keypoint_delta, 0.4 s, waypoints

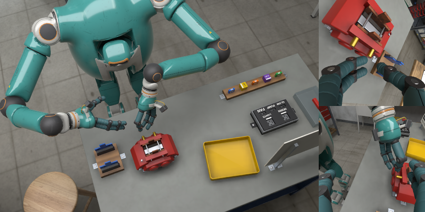R -229 1046 521, 71 53 45, 57 -8 -81, 126, tips 0 -75 146, 12 74 147, -12 74 147. L -118 1136 498, -21 82 -53, -54 -55 -64, 16, tips 0 17 145, 12 -16 147, -12 -16 147. Base. Camera 2128, -4 89 46, 100 5 0

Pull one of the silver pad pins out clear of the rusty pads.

R500500500 L493541478498498497503503503t500500500i500500500m500500500 B500500500
